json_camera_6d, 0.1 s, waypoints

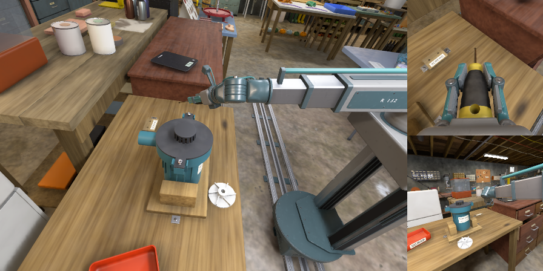R -35 -152 806, -59 -5 81, 74 -43 51, 32. Base. Camera 607, 11 -72 -69
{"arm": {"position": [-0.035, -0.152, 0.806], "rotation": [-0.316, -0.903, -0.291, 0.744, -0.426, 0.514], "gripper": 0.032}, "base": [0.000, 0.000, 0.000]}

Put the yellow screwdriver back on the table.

{"arm": {"position": [-0.022, -0.121, 0.878], "rotation": [-0.293, -0.908, -0.300, 0.745, -0.414, 0.523], "gripper": 0.023}, "base": [0.000, 0.000, 0.000]}
